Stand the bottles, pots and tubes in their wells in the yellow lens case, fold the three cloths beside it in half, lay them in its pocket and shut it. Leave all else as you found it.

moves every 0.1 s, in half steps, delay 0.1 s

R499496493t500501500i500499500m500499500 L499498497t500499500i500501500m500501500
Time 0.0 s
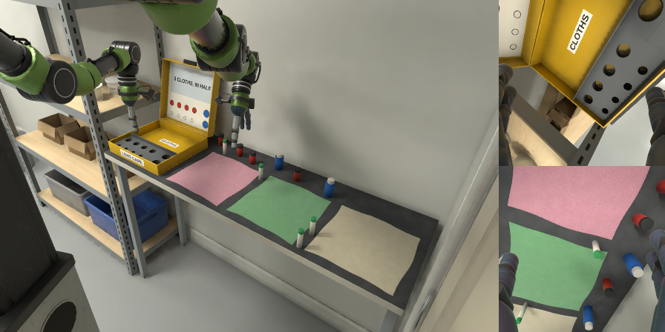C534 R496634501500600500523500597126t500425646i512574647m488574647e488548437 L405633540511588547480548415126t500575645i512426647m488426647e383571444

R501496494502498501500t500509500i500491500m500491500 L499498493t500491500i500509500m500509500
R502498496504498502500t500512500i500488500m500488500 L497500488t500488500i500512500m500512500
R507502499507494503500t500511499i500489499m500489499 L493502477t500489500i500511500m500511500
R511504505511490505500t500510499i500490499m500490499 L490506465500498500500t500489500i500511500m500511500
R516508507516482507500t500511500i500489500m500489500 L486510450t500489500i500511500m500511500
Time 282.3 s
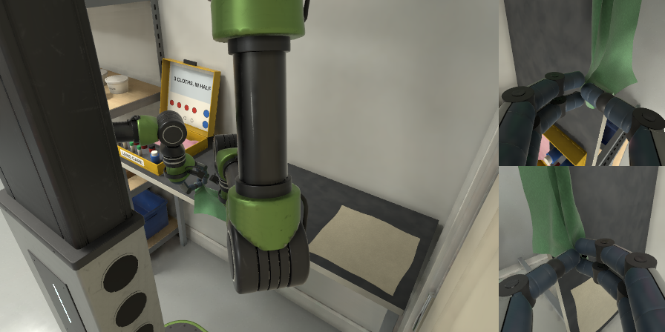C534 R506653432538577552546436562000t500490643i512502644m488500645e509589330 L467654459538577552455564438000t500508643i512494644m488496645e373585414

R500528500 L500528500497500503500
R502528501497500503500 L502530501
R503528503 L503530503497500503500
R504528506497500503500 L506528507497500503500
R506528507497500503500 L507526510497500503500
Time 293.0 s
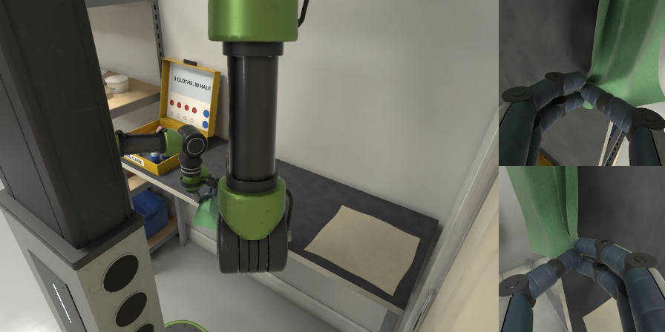C534 R510670438533582546548443567000t500490643i512502644m488500645e504592340 L474671469533583545451556433000t500508643i512494644m488496645e391592416

R516510523493500506500 L515508520494500504500
R515510520493500506500 L513508519494500504500
R514508517494500504500 L514504517496500505500
R512506517494500504500 L511504514496500505500
R510504516495500502500 L511504514
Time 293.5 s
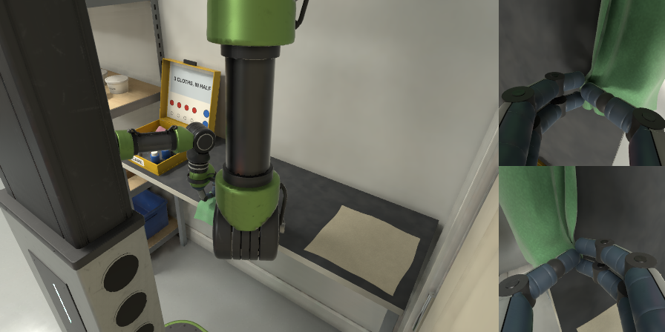C534 R514673442530586542550448569000t500490643i512502644m488500645e503594348 L477673473530586541449551431000t500508643i512494644m488496645e398593418

R509504513495500502500 L509504513497498503500
R509504513497500503500 L508504512497500503500
R508504510497500503500 L508502510497500503500
R507504508 L505502509
R506502507497500501500 L506502507497500501500
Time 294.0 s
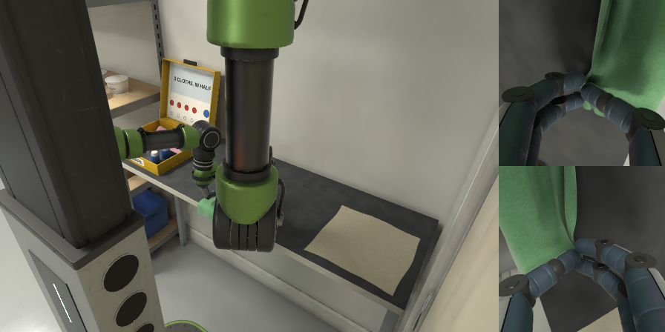C534 R516674445528588539551452571000t500490643i512502644m488500645e502595353 L479674476528588539448548429000t500508643i512494644m488496645e403594421

L504500506
R501500503
hold
hold
hold
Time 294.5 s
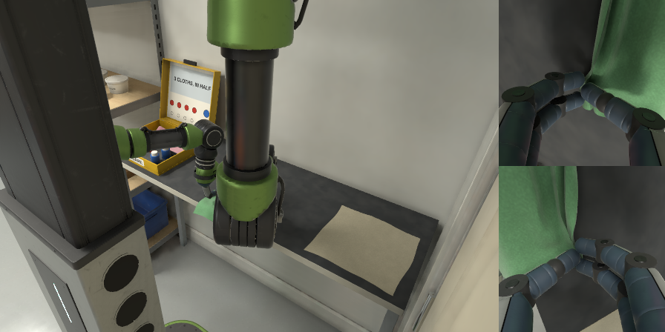C534 R517674446528588538552453571000t500490643i512502644m488500645e502595355 L480675477528588538448547428000t500508643i512494644m488496645e405595422

hold
hold
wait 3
Rm500491496 Lm500508496
R501498498t500501499i500504500m500502499 Lt500501499i500498500m500499499
Rt500486502i500520503m500515501 Lt500516502i500483502m500482502
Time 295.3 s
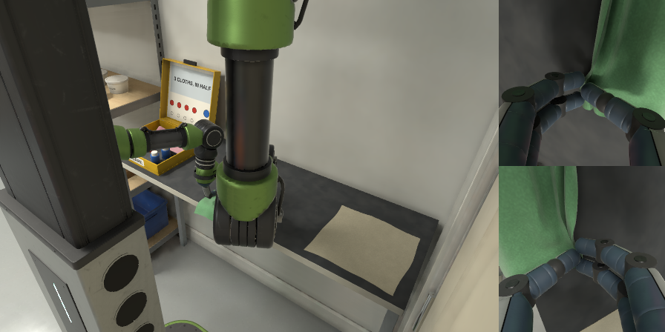C534 R517674446528588538552453571000t500490643i512503644m488500645e502595355 L480675477528588538448547428000t500508643i512494644m488496645e405595422

Rt500477503i500527503m500527502 Lt500525503i500475502m500477502
Rt500478502i500525502m500524501 Lt500523503i500477502m500475502
Rm500521500
R499500497499500502500 Lt500510501m500491500
Rt500493501 Lt500511501
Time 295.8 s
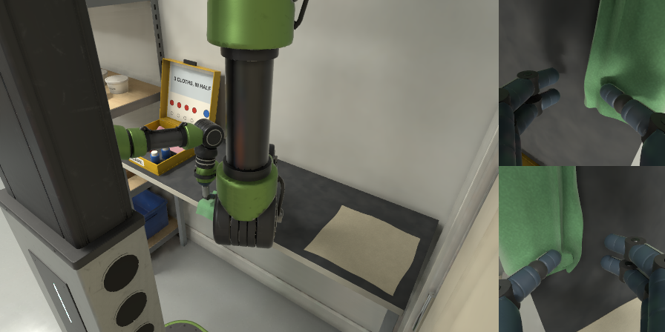C534 R517674447528588538552453571043t500470645i512532647m488529647e502595355 L480674477528588538448547429041t500527645i512468647m488469647e405594422

Rt500493501 Lt500512501
Rt500493501 Lt500512501
Rt500492501 L497504497t500513502
Rt500492501
Rt500491501 Lt500514502
R497502497 L495504496
R497500497 L495502496t500514501
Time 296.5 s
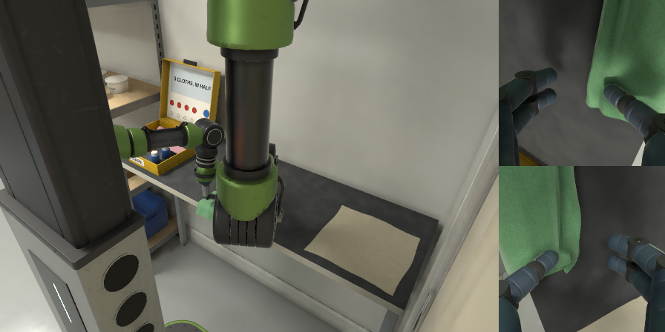C534 R517673447527588538552453572048t500468645i512533647m488533646e502595355 L480674478528588538448547429047t500531645i512467647m488467647e405595422

R497498497t500491502 L495500496t500515501
R497496497 L495498496
R498494495501500498500 L495498496t500513501
R496494494503500497500 L496496494503500499500
R497488492506500496500t500495500 L494492493506500496500t500509501
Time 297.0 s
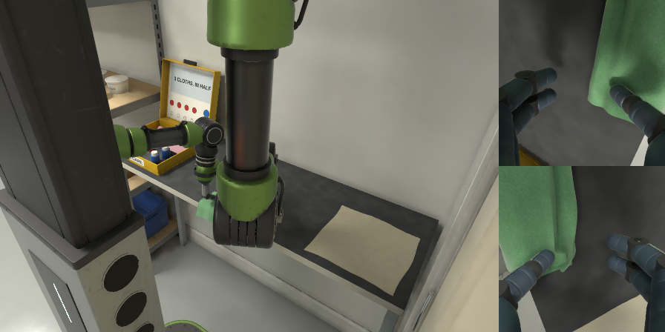C534 R517672447527588538552453572053t500463646i512533647m488533646e502595355 L480673478528588538448547428054t500538646i512467647m488467647e405595422

R495484491507500494500t500497500 L493486490509500495500t500507501
R493478490510500493500t500499500 L492480490510500493500t500504501
R490474489513500491500t500505499 L491476487510500492500t500501500
R486476483514500489500t500506499 L488476483513500491500t500493499
R483478479517500488500 L483478479514500489500t500491499
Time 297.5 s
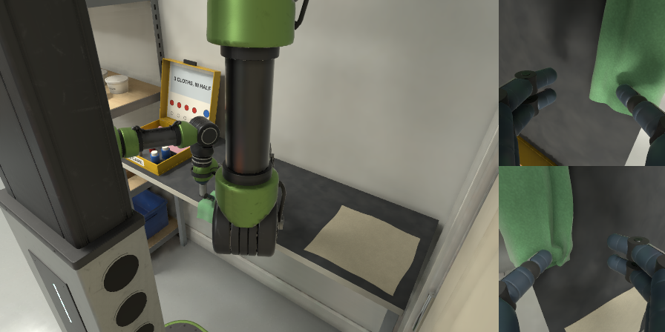C534 R516669445531585543550447568054t500462646i512533647m488533646e502594350 L479669476531585543450553431059t500543647i512467647m488467647e400594419

R478484472519500487500 L477484474517500488500
R474488466522500486500 L472488470517500488500t500496500
R471492463523500484500 L467492465517500486500t500498500
R471496463523500484500 L466494465517500486500
R471500463523500484500 L466496465517500486500
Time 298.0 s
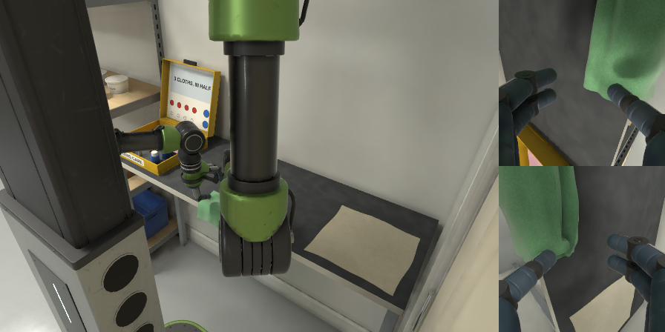C534 R511666439540574554544433560051t500465645i512533647m488533646e505592338 L474666471537577552455564438051t500535646i512467647m488467647e389591414

R471506463523498484500 L467498465519500487500
R471510463524498482500 L468500464519500487500
R473516463524500482500 L470504464520502485500
R475518464525500483500 L470510464521500483500
R476522467525500485500 L472516465523500484500
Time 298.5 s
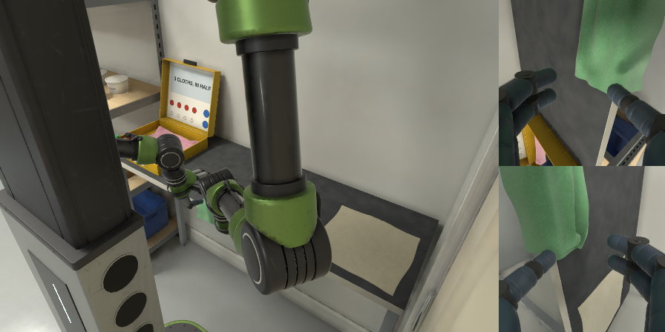C534 R506667432548559565535419548051t500465645i512533647m488533646e516589331 L468666464544565562462576447051t500534646i512467647m488467647e374586415

R478524470525498485500 L473520463523500484500
R481528478522498486500 L476522467523502484500
R488534483520498485500 L480526471521502483500
R492538490519500487500 L484528477521502483500
R493542492519500487500 L488534483519500482500
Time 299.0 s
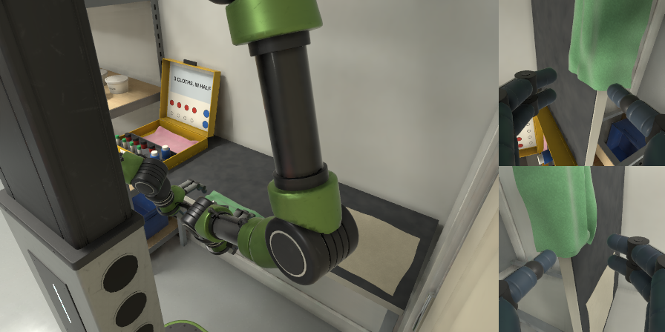C534 R502672427553543573525410535051t500465645i512533647m488533646e526588336 L463670457551549571470587460051t500534646i512467647m488467647e367583431

R494542493519500487500 L491538487518500484500
R496540494517500488500 L493540490518500484500
R498534495513500491500 L497540492517500486500
R498526495510500493500 L496538494517500488500
R499516497507500494500 L498534495514500489500
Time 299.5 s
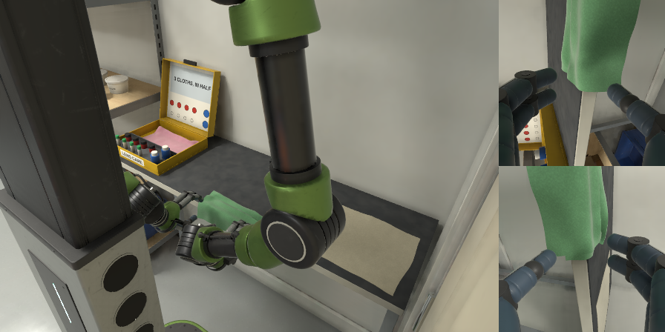C534 R501680426556529577517404523051t500465645i512533647m488533646e524591346 L462677455555534576480594473051t500534646i512467647m488467647e375585446

R499508497 L497524497510500492500
L499516497507500494500
hold
L499504497
hold
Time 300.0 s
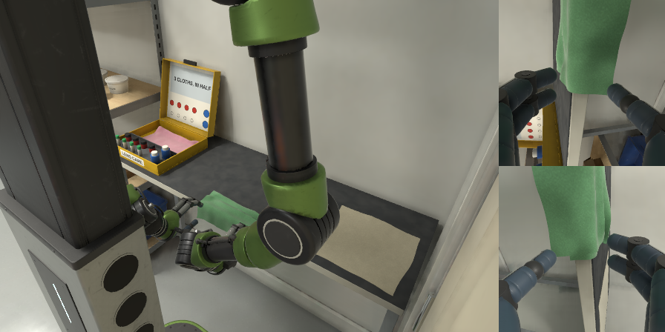C534 R501681426557526578515403521051t500465645i512533647m488533646e523592348 L462681455557526578485597479051t500534646i512467647m488467647e383588449

hold
hold
R500502500t500495500i500505500m500505500 L500500500t500505500i500495500m500495500
R500504500t500487500i500513500m500513500 L500502500t500513500i500487500m500487500
R502506501 L501506503
R503508503t500493500 L503510503
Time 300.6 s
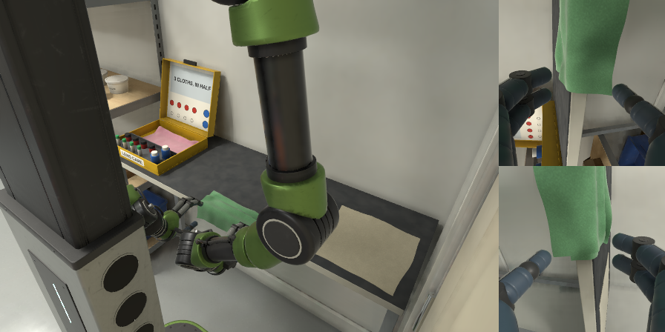C534 R501682426557526578515403521067t500457646i512541647m488541647e523592348 L461682455557526578485597479066t500543646i512459647m488459647e383588449

R505512504m500503500 L504512506
R506516507 L506514507
R507516510 L507516508
R508516510 L508516510
R509514513 L511514514
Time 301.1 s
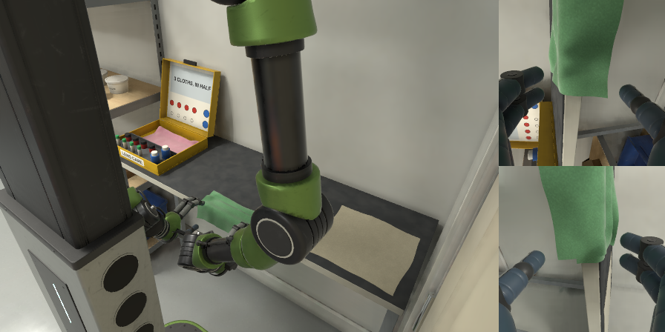C534 R502684428557526578515403521075t500453646i512546647m488546647e521592349 L462685456557526578485597479076t500547646i512455647m488454647e384588445

R513512515 L512512517
R513508519 L514508517
R515504520 L515504520
R514500522 L517500521
R517500521 L517500521
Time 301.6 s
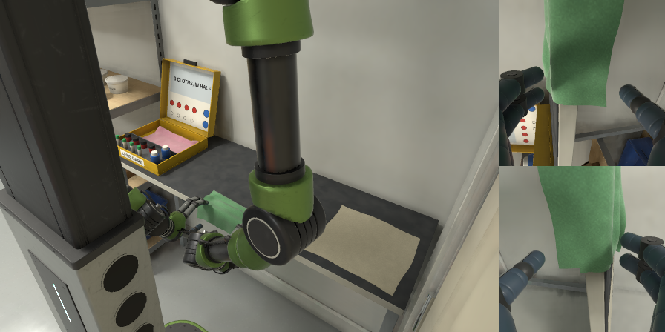C534 R505687431557526578515403521075t500453646i512546647m488546647e517593349 L465687460557526578485597479076t500547646i512455647m488454647e383589439

R517500521 L517500521
R516500518 L515500520
R512500517 L511498518
R511500514 L509498515
R507500510 L507498510
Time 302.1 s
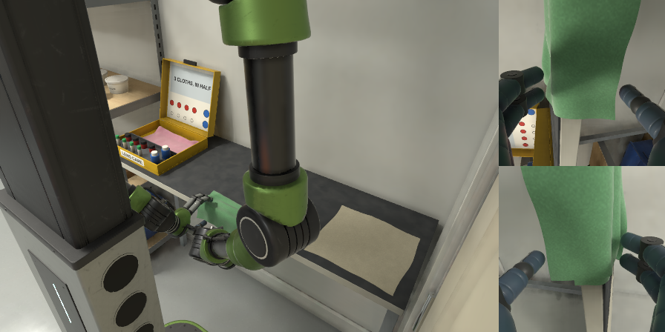C534 R508687436557526578515403521075t500453646i512546647m488546647e515593348 L468687464557526578485597479076t500547646i512455647m488454647e383590432

R506498507 L506500507
hold
L502500501
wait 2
R497494497t500505500i500495500m500495500 L497494497t500496500i500505500m500505500
R496490494 L496488494
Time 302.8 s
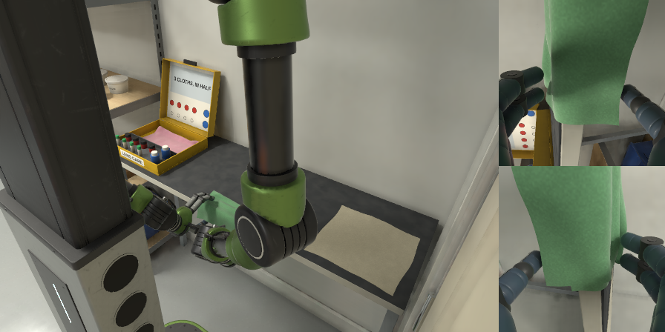C534 R509686437557526578515403521075t500453646i512546647m488546647e514593347 L469687466557526578485597479076t500547646i512455647m488454647e384590430

R494484493t500505500i500495500m500495500 L494484493t500496500i500505500m500505500
R493482490t500505500i500495500m500495500 L493482490t500495500i500505500m500505500
R492484488t500505500i500495500m500495500 L490484489t500495500i500505500m500505500
R489486486t500505500i500495500m500495500 L491486485t500495500i500505500m500505500
R490488484t500505500i500495500m500495500 L490488484t500495500i500505500m500505500
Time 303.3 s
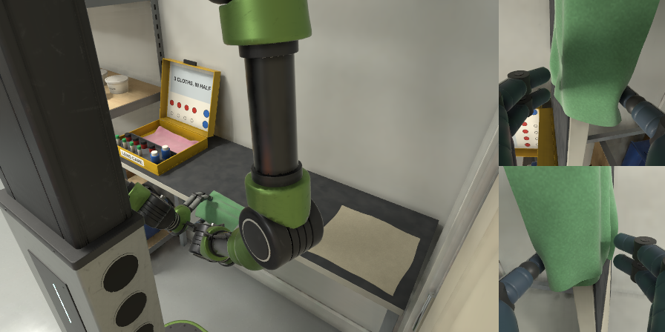C534 R508684435557526578515403521061t500461646i512538647m488539647e516593346 L468684464557526578485597479062t500541646i512462647m488461647e381589432

R488490483t500505500i500495500m500495500 L488490483t500495500i500505500m500505500
R488492483t500505500i500495500m500495500 L488490483t500495500i500505500m500505500
R488492483t500505500i500495500m500495500 L488492483t500495500i500505500m500505500
R488492483t500505500i500495500m500495500 L490492484t500494500i500505500m500505500
R490492484t500505500i500494500m500495500 L488492483t500494500i500505500m500506500
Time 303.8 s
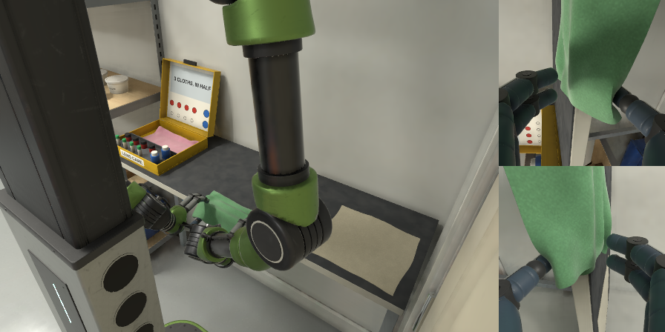C534 R505682432557526578515403521046t500468646i512531647m488532647e519592345 L466682461557526578485597479048t500533646i512469647m488468647e379588438

R490492484t500506500i500494500m500495500 L490492484t500494500i500505500m500506500
R491494487t500506500i500494500m500495500 L489492486t500494500i500506500m500506500
R491492487t500506500i500494500m500495500 L491492487t500494500i500505500m500506500
R491492487t500506500i500494500m500495500 L491492487t500494500i500505500m500506500
R492492488t500506500i500494500m500495500 L492492488t500494500i500505500m500506500
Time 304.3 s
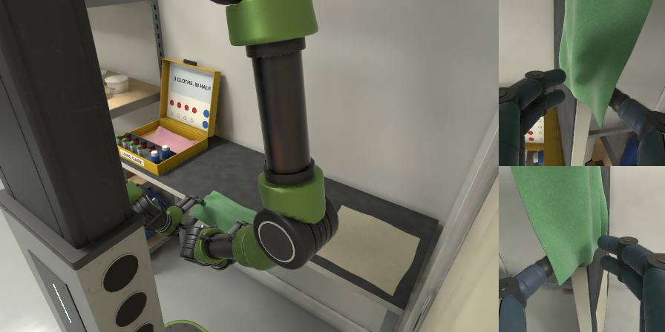C534 R503680429557526578515403521030t500477646i512523647m488524647e522592346 L463680458557526578485597479030t500524646i512477647m488477647e380587444

R492492488t500506500i500494500m500495500 L492494488t500494500i500505500m500506500
R493494490t500506500i500494500m500495500 L493494490t500494500i500506500m500506500
R494496493t500506500i500494500m500495500 L495496491t500494500i500506500m500506500
R496498494t500506500i500494500m500495500 L496498494t500494500i500506500m500506500
R496498494t500506500i500494500m500495500 L496498494t500494500i500506500m500506500
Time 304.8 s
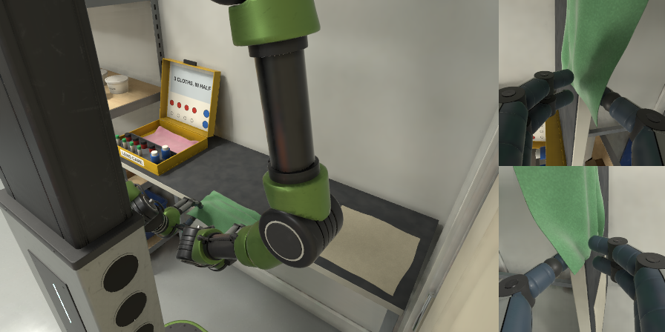C534 R502679427557526578515403521012t500486646i512514647m488517647e524591346 L462679456557526578485597479013t500515646i512484647m488486647e381587448

R495502496t500506500i500494500m500495500 L497502497t500494500i500506500m500506500
R497504497t500506500i500494500m500495500 L497504497t500494500i500506500m500506500
R499506497t500506500i500494500m500495500 L499506497t500494500i500506500m500506500
R499506497t500505500i500494500m500495500 L499506497t500494499i500506499m500506499
R499506497i500494499m500494500 L499506497i500507499m500507499
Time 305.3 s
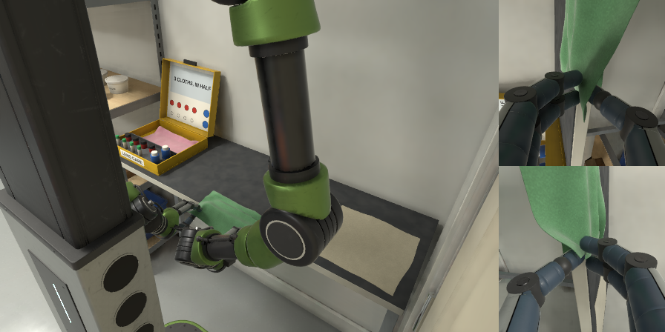C534 R501680426557526578515403521000t500495646i512506648m488510647e524591347 L461680455557526578485597479000t500507646i512493647m488493648e382587449

Rt500504499m500494500 Lt500494497i500504498m500506497
Ri500494498m500494500 Lt500488494i500508496m500511495
Rt500507497i500493497m500497498 Lt500482491i500513494m500515493
Rt500512494i500488495m500493496 Lt500480489i500514493m500517492
Rt500518490i500484492m500489494 Lt500481490
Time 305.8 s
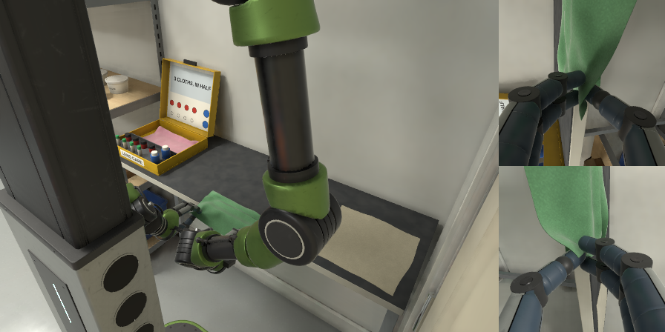C534 R501680426557526578515403521000t500495647i512505649m488504647e524592348 L461680455557526578485597479000t500506646i512495647m488494648e383587449

Rt500519489i500482491m500488494
hold
Ri500483492
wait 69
R500498500 L500498500
R500494500 L500494500
R502490501 L500490500
R502486501499500502500 L501486503
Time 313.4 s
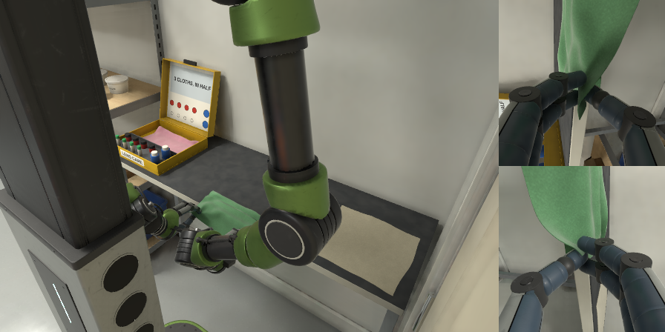C534 R501680426557526578515403521000t500497646i512504648m488503646e524592347 L461680455557526578485597479000t500505646i512496646m488494648e382587449

R504484502 L501482503499500502500
R505480502 L502478505
R505476504 L502476505
R506472507497500501500 L505474509499500502500
R509468509 L506470511497500501500
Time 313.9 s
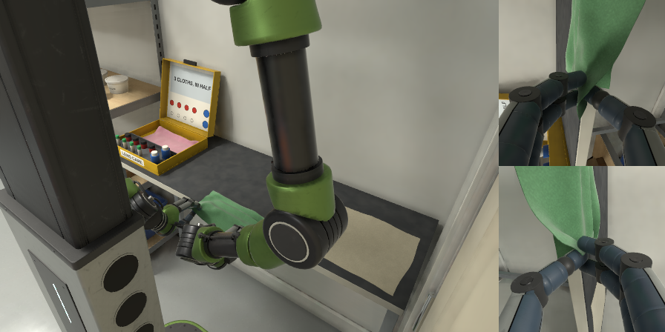C534 R502677427557527578516404522000t500497646i512504648m488503646e525591345 L462677456557527578484596478000t500505646i512496646m488494648e379586449

R510464511497500501500 L507464514
R513462515499500502500 L508460517497500501500
R513458519497500503500 L511458520497500501500
R515456520 L512456523497500503500
R514454522497500503500 L513454524
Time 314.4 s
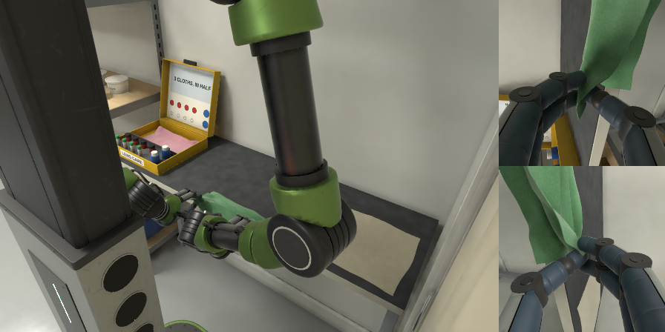C534 R504670430556529577517404524000t500497646i512504648m488503646e526589339 L463670459556529577483596476000t500505646i512496646m488494648e371584444

R514454522 L513452524497500503500
R514454522497500503500 L513452524
R513452524 L513452526
R513452524 L513452526499500502500
R513450524497500501500 L510452526
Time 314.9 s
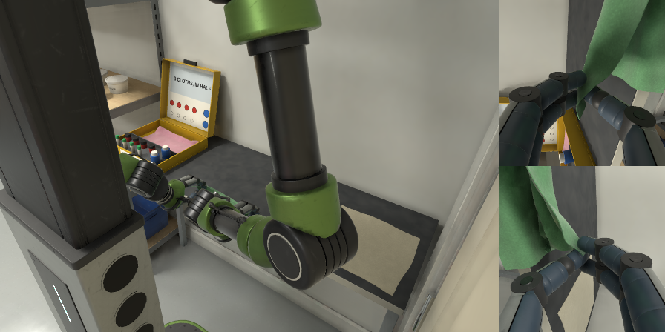C534 R507661434556533577519405526000t500497646i512504648m488503646e524588333 L466661464556532577481595474000t500505646i512496646m488494648e365581432

R513448524 L508450526499500502500
R511446525 L507446527497500501500
R508444526 L505444528
R505442527 L505442528
R505440528 L503442528
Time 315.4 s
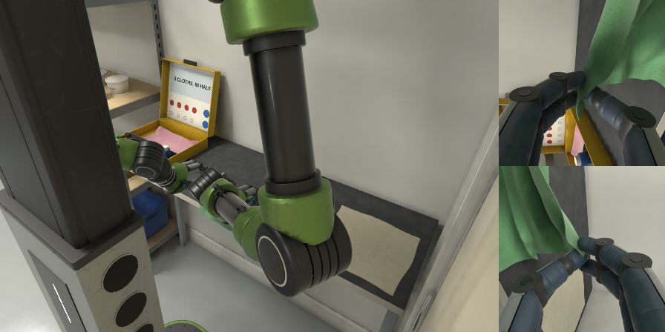C534 R509650439555534576520406528000t500497646i512504648m488503646e521587330 L468650469555534576480594472000t500505646i512496646m488494648e362580420

R505440528 L502442529
R503442528 L502442529
R503442528 L502442529
R503442528 L502442529
R503440528 L501442531
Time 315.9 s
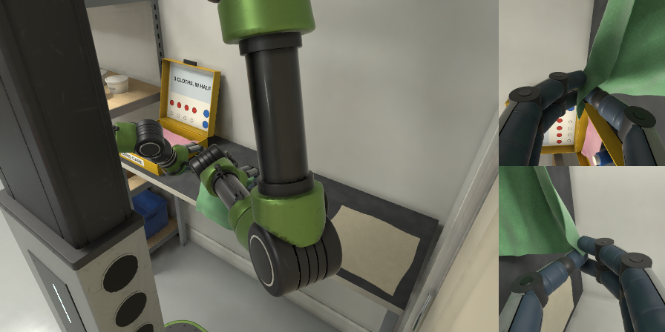C534 R510638445555534576520406528000t500497646i512504648m488503646e518588330 L468639475555534576480594472000t500505646i512496646m488494648e363578409

R500440529 L499442530
R497442530 L497442531503498499500
R495444531503500499500 L494444532
R494444532 L490446533503500497500
R491444533503500497500 L489446534503500497500
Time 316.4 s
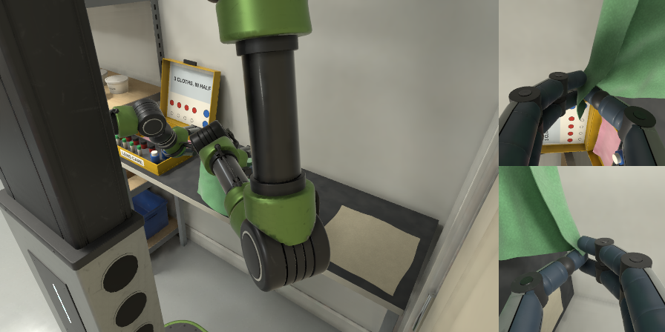C534 R510627451555534576520406527000t500497646i512504648m488503646e515590333 L468627481555534576480594473000t500505646i512496646m488494648e367578400

R490446533503500497500 L487446534503500497500
R487446534503500497500 L486446535505500498500
R487446534503500497500 L484446535
R487446534503500497500 L484446535505500498500
R487446534503500497500 L484446535
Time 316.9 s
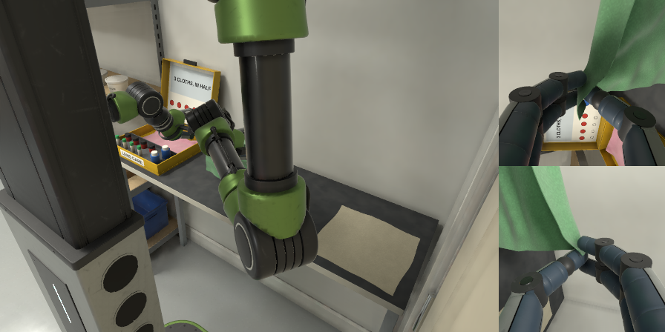C534 R508616458556531577518405525000t500497646i512504648m488503646e513592340 L465616488556531577482595475000t500505646i512496646m488494648e374578391

R488448532 L487450534503498497500
R489452530503500497500 L489454530
R491460524 L490460526503500497500
R491466520 L491468520
R493476515503500499500 L493476515
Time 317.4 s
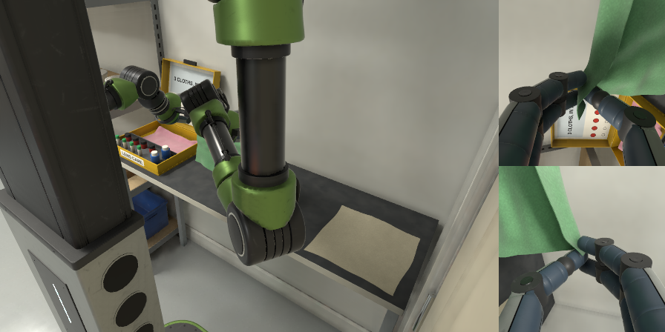C534 R505605464556529578516404523000t500497646i512504648m488503646e509594348 L462607495556529578483596477000t500505646i512496646m488494648e383580386

R496482509 L496484509
L498490505
hold
hold
hold
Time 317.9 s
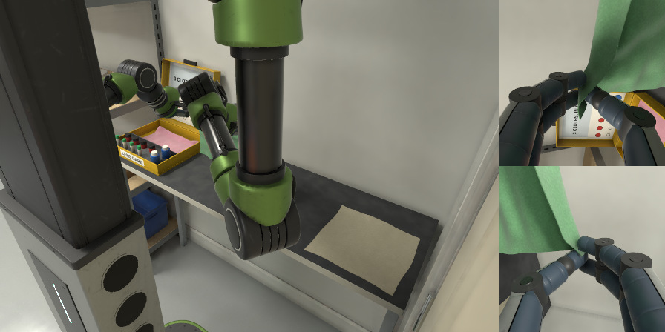C534 R505602466556527578516404522000t500497646i512504648m488503646e508594350 L461603497556528578484596478000t500505646i512496646m488494648e387581386

R498500499
hold
hold
hold
hold
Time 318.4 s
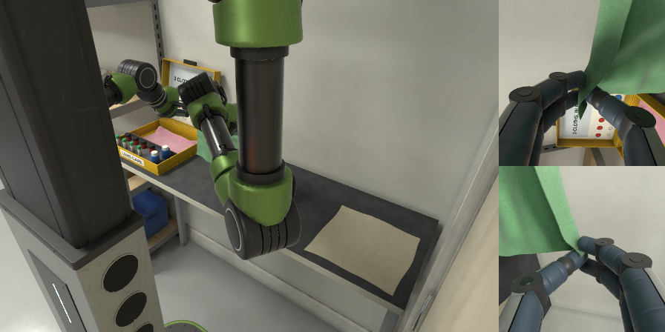C534 R504602466556527578516404522000t500497646i512504648m488503646e508594351 L461603497556528578484596478000t500505646i512496646m488494648e387581386

hold
hold
Lm500516492
hold
hold
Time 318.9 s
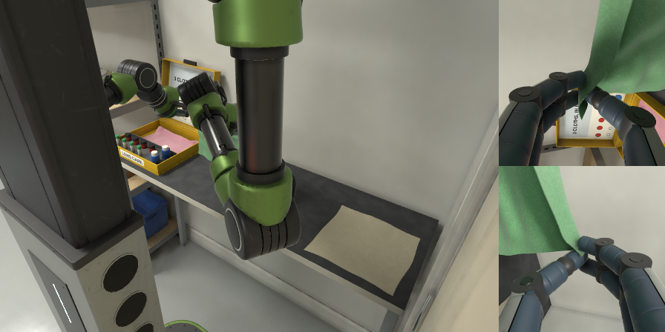C534 R504602466556527578516404522000t500497646i512504648m488503646e508594351 L461603497556528578484596478000t500505646i512496646m488494648e387581386

hold
hold
hold
hold
hold
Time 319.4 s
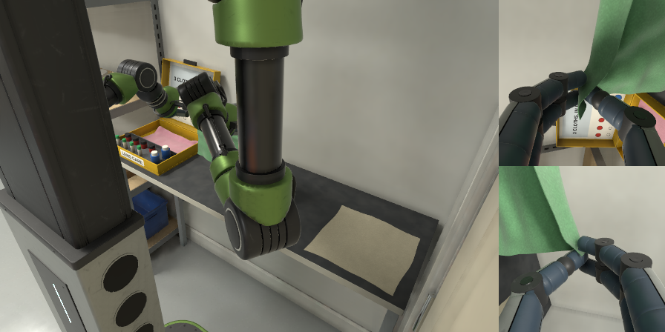C534 R504602466556527578516404522000t500497646i512504648m488503646e508594351 L461603497556528578484596478000t500505646i512496646m488494648e387581386

hold
hold
hold
hold
hold
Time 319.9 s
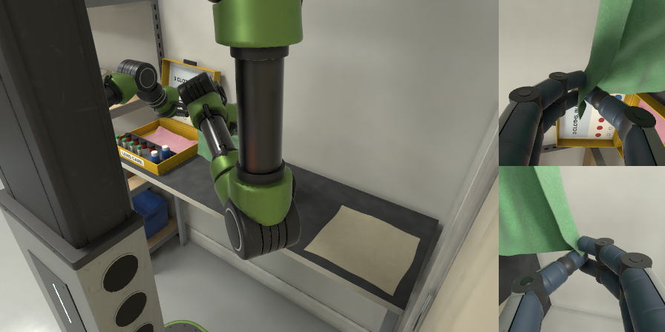C534 R504602466556527578516404522000t500497646i512504648m488503646e508594351 L461603497556528578484596478000t500505646i512496646m488494648e387581386

hold
hold
hold
hold
hold
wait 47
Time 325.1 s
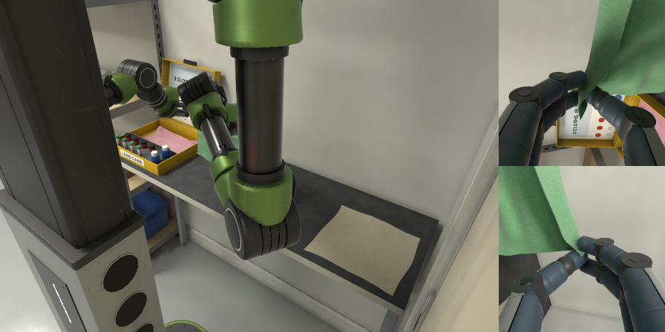C534 R504602466556527578516404522000t500497646i512504648m488503646e508594351 L461603497556528578484596478000t500505646i512496646m488494648e387581386

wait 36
B500505500
B501514500
B502524499
B503532499
L490502507 B503540499
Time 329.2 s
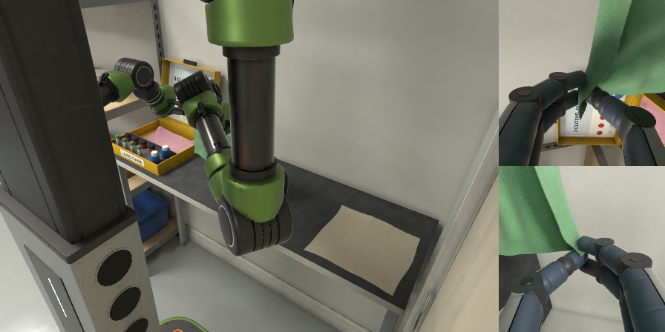C534 R500602470556527578516404522000t500497646i512504648m488503646e504594354 L457603501556528578483596478000t500505646i512496646m488494648e383581389

B503547500
B504554499
B504559499
B504562499
B505564499
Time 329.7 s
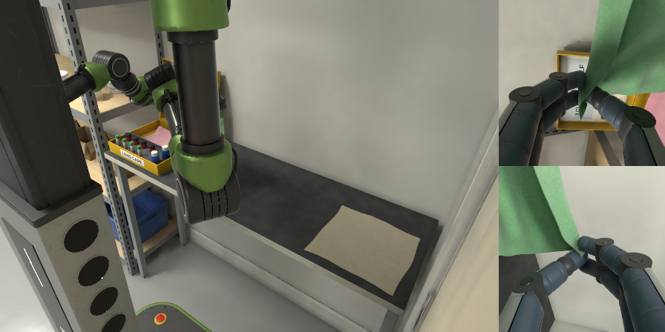C534 R479602488556527578516404522000t500497646i512504648m488503646e485594370 L436603519557528578484596478000t500505646i512496646m488494648e363581406

B505566498
B505566498
B505565499
B505562499
B504557499
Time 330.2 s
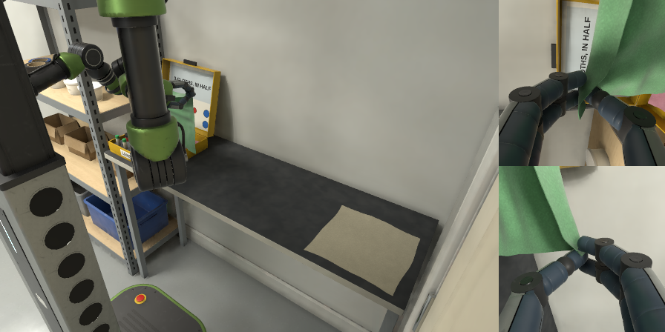C534 R452602511557527578516404522000t500497646i512504648m488503646e458594393 L409603542557528577484596478000t500505646i512496646m488494648e336581429

B504551499
R504498495 B503545499
B503538499
B502530500
B501521500
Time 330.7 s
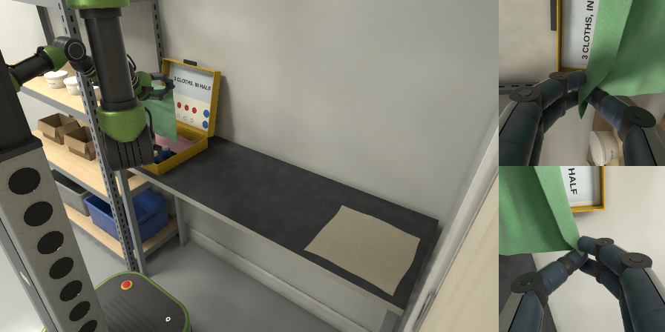C534 R434602527557527577516404522000t500497646i512504648m488503646e438594409 L391603558557528577484596478000t500505646i512496646m488494648e316581446

B501512500
hold
hold
hold
hold
